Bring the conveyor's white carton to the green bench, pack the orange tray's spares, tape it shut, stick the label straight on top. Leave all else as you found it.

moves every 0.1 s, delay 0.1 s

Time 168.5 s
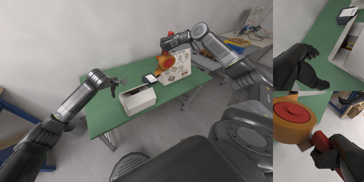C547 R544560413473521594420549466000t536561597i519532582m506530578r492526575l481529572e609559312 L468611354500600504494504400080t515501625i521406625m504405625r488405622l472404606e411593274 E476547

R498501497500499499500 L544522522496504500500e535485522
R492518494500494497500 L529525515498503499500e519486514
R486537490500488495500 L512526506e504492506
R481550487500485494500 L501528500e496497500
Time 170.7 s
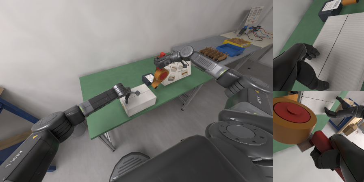C547 R536593409454522586432554450000t536561597i519532582m506530578r492526575l481529572e608569312 L483643363500600501488501401080t514501624i521406625m504407625r488405622l472404606e423587283 E476547

R493528496498500502500 Lm498496501
R490516494498500502500 Lt505497501
R488505493498500502500
R488500493498500501500e500498500
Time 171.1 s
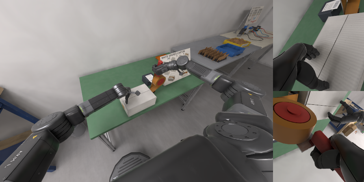C547 R534604408453522586431551449000t536561597i519532582m506530578r492526575l481529572e607572312 L483643363500600501488501401080t514501624i521406625m504407625r488405622l472404606e423587283 E476547

R489499494498500501500e500497501 Lm499495501
R491498495 Lt506498500
R493499496
Rt499501496i500500497
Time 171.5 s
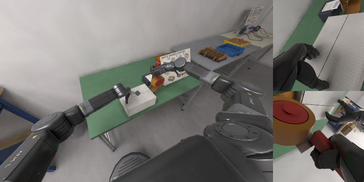C547 R530604406453522585430549448000t536561597i519531581m506530578r492526575l481529572e607572312 L483643363500600501488501401079t514501624i521406625m504407625r488405622l472404606e423587283 E476547

R497499498t499501493i500500496
Rt499501492 Lm498495501
Ri499500495 Lt505497501m498494501
R499498499499501501500t499501497
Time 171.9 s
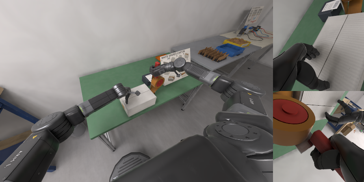C547 R529604405453522585430549448000t536561592i519531580m506530578r492526575l481529571e607572312 L483643363500600501488501401080t515501624i521406625m504407625r488405622l472404606e422587283 E476547

R498498500499503505500t499500499
R496498500499505509500
R496499499499504508500
hold
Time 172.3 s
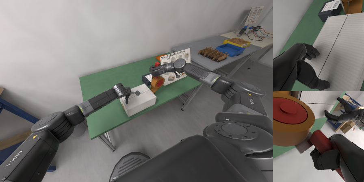C547 R529604405454519587426546451000t536560591i519532579m506531577r492526575l481529571e607573311 L483643363500600501488501401079t515501625i521406625m504406625r488405622l472404606e422587283 E476547

R497498499t498502498 Lm499494500
R497498499498501502500 Lm499493500
Rt498502498
Rt498502498
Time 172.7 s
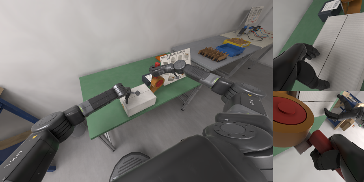C547 R529604405455518588424544452000t535559592i518531579m506531577r492526575l481530572e608573311 L483643363500600501488501401080t515501625i521406625m504405625r488405622l472404606e422587283 E476547

R496496499 Lt504498500
R496491499
R495486499
R495481500498501501500 Lm500495501
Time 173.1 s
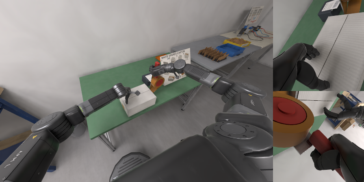C547 R529602405455518588424545452000t535559592i518531579m506531577r492526575l481530572e608573311 L483643363500600501488501401080t516501624i521406625m504405625r488405622l472404606e422587283 E476547

R495479500
R495478499498501500500
R494479498499500499500 L498507498
R493481497500500498500 Lt503497501m499496501
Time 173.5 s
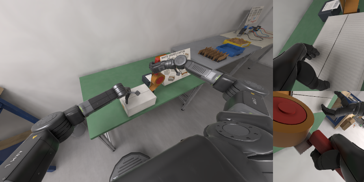C547 R528595406456518588425547453000t535559592i518531579m506531577r492526575l481530572e608570311 L483643363500600501488501401080t516501624i521406625m504405625r488405622l472404606e422587283 E476547

R492484496501501497500
R491486495501501496500
R489488494502501495500t500502498
R486491493503501494500 Lt502498500
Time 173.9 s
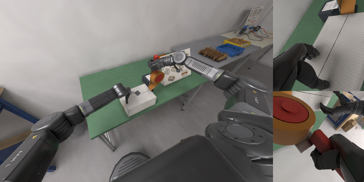C547 R525590404457518588428552454000t535560592i519532579m506531577r492526574l481530571e608568312 L483643363500600501488501401080t516500625i521406625m504405625r488405622l472404606e423587283 E476547

R483495491503500494500e498492504
R481497489503500493500e497495504
R482499489503500493500e496496505 Lm499497501
R481501489503500492500t499501498
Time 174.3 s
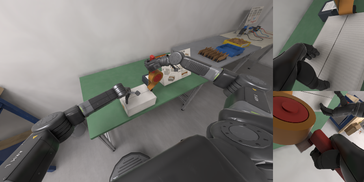C547 R519589401459517589432559457000t536560591i519532579m506531577r492526574l481530571e607566314 L483643363500600501488501401080t516501624i521406625m504405625r488405622l472404606e423588283 E476547

R482503490503500492500
R482504491503500492500
R482506491503500492500 Lt501498501
R482506490504500492500
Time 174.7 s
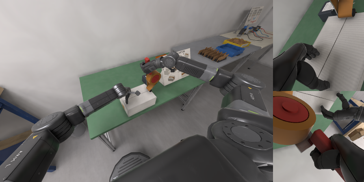C547 R512590397460516590438567460000t536560591i519532579m506531577r492526574l481529571e605566316 L483643363500600501488501401080t516501624i521406625m504405625r488405622l472404606e423587283 E476547

R482506489503500492500
R481507489503500493500 Lt501498500
R479507489502500494500 Lm500498501
R477506488502500495500
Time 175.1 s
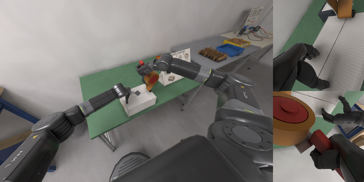C547 R505592394462515591445575464000t536559591i518532579m506531577r492526574l481529571e601568319 L483643363500600501489501401080t515500625i521406625m504405625r488405622l472404606e423587283 E476547

R478506488502500496500
R481505489501500497500
R487504493
R492503496500500500500t498502498
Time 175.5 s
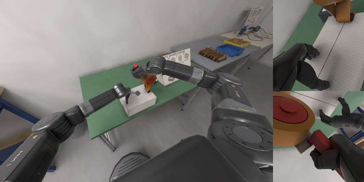C547 R498594390463515592450580467000t536560591i518532579m506531577r492526574l481529571e596570323 L483643363500600501489501401080t516501624i521406625m504405626r488405622l472404606e423587283 E476547

R498502499 Lt500498500m499499500
hold
hold
R497502498 L501501488503500500500t500500501i500497500m500497501r500498500l500499500
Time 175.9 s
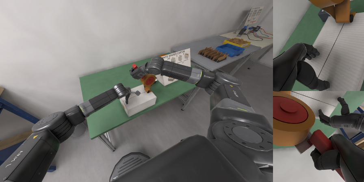C547 R497594389463515592451581467000t535560591i518532579m506531577r492526574l481529571e594571324 L483643363500600501489501401080t515501624i521406625m504405625r488405622l472404606e423587283 E476547

R494502497 L504496476509501499500t500506500i500492500m500490500r500493500l500495498
R490502495500500500500 L509491463515502498500t501514499i500489499m500488500r500492500l500492496
R489502493 L511489458519503497500t502516497m500492500r500492500
R488502491500500500500 L511492462521504496500t501510497m500498500r500494500e478523474
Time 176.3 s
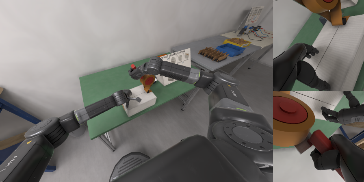C547 R495594388463515592452581467000t535560591i518532579m506531577r492526574l481529571e593571324 L486641354502599514487514402096t515509624i522396625m504394626r488398622l472398603e417591278 E476547

R489502491500500500500 L508499469520505496500t500502500
R488503492500500500500 L507506474520506496500
R489503493500500500500 L507510476520506495500t499498501
R489503492500500500500 L506513477520506495500
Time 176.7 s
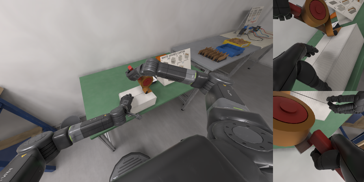C547 R491595386463515592453583468000t535559591i518532579m506531577r492526574l481529571e590573326 L490641344509591540482541411096t515514623i522394624m504394625r487393622l472396602e410600268 E476547

R488502492 L505513479520505495500
R488502492500500500500 L505516482518505496500e501527466
R488502492 L504519487515504496500e505522472
R489503492500500500500 L502523494511503497500
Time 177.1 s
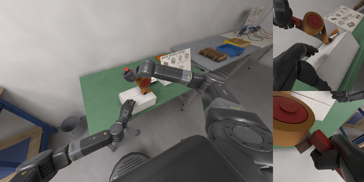C547 R486595383464514592455584469000t535559591i518532579m506531577r492526574l481529571e586574328 L492646338517578560479563425096t515513623i522395624m504394625r487393622l472396602e409612254 E476547

R489503493500500500500 L501524498508501498500
R488503493500500500500 L501521501506501498500
R488502493500500500500 L501516501505501498500
R488503492 L499510501
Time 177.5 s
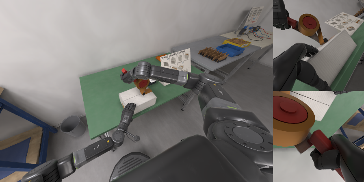C547 R482596381464514592457585470000t535559591i518532579m506531577r492526574l481529571e582575329 L493654337521570568480571433096t515513623i522394624m504393625r487393622l472396602e413619247 E476547

R488503492500500500500
R488503493500500500500 Li500503501m501504501r500501500
R488502494500500500500 Li499504501m501505501r500502500
R490502495 Li499505502m501506501
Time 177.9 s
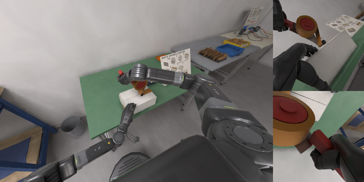C547 R478596378464513592459587472000t535559591i518531579m506531577r492526574l481529571e577577331 L493656338522568570480573435096t515512623i521391623m504390624r487392621l472396602e414620246 E476547

R491503495500500500500 Lr500502500
R489504494500500499500 Li500506502m501507502r500502500
R484505491501500499500 Li500506502r500502500
R478507488501500497500 Li500507502m501507502
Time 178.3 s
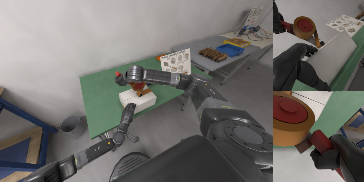C547 R473597376465513593461588473000t535559591i518531579m506531577r492526574l481529571e572578333 L493655338522568570480573435096t515513623i521392623m504391625r487393621l472396602e414620246 E476547

R473509485502500496500 Lm501508502r500502501
R470509484502500496500t500502497
R470509483503500496500 Li500507502m501508502
R470510483503500496500 Lm501508502
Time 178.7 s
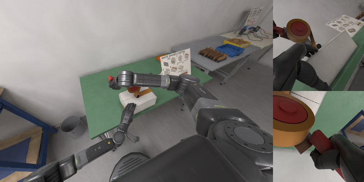C547 R464600371465512593468592476000t535559591i518531578m506531577r492526574l481529571e563580334 L494655338522568570480574435096t515513623i521393623m504392625r488394622l472396602e414620246 E476547

R470510483502500496500t499502498 Li499507502m501509502
R470511484502500496500 Li499508502
R470511483502500496500t498502499i500500496 Li499509503r500501500
R471512484502500496500 Li499510503
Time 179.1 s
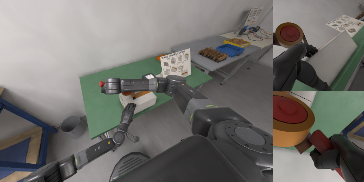C547 R452604364466510594477596481000t535559591i518531578m506531577r492526574l481529571e545582335 L494655338522568570480574435096t515513623i521394624m504392625r488394622l472396602e415620246 E476547

R471511483502500496500 Li499512503
R471511484502500496500 Li499513503m500509501r500500501
R472510484503500497500 Li499513503r500499500
R475509486502500497500 Li499514503
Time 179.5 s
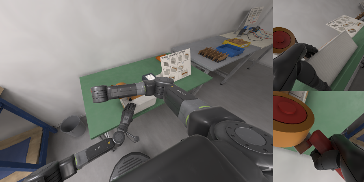C547 R441608358467509594486598486000t535559592i519531578m506531577r492526574l481529571e530583332 L494655338522567570480574435096t515513623i521395624m504394625r488394622l472396602e415620246 E476547

R478508487502500498500
R480507489501500498500
R481507489501500498500 Li499513503
R480506489502500498500
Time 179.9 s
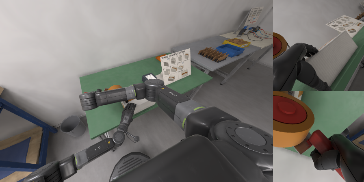C547 R433611354468508594491599489000t535559592i519531578m506531577r492526574l481529571e522583329 L494655338522567570480574435096t515513623i521396624m504394625r488393622l472396602e415620246 E476547

R479505488502500498500 Lm501508502
R479502488502500498500
R480501488501500497500
R483505490502500496500t500502498 Lm500508501
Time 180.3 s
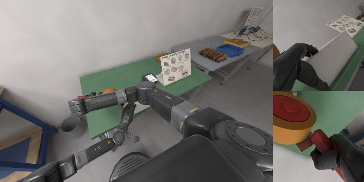C547 R425613349468506595496600492000t535560591i519532578m506531577r492526574l481529571e512583325 L494655338522567570480574435096t515513623i521395624m504394625r488393622l472396602e415620246 E476547

R487509492503499495500m501500495r500501496
R493515495503499495500m501501495
R499516499502500495500 Lm500507501
R506512502501500496500t498501499
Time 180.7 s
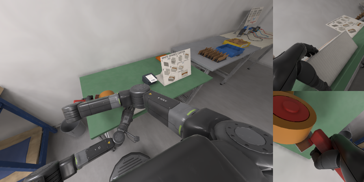C547 R421618347468504595501600496000t536560591i519532578m506531576r492527574l481529571e506584320 L494655338522567570480574436096t515513623i521395624m504394625r488393622l472396602e415620246 E476547

R510506504m501500495
R511501505
R510499505500500497500
R506498503
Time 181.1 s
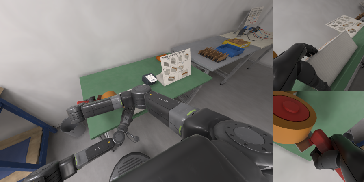C547 R424621348468504595503600497000t535560591i519532578m507531576r492527574l481529571e507586320 L494655338522567570480574436096t515513623i521395624m504394625r488393622l472396602e415620246 E476547

hold
R501499501501500498500
hold
hold
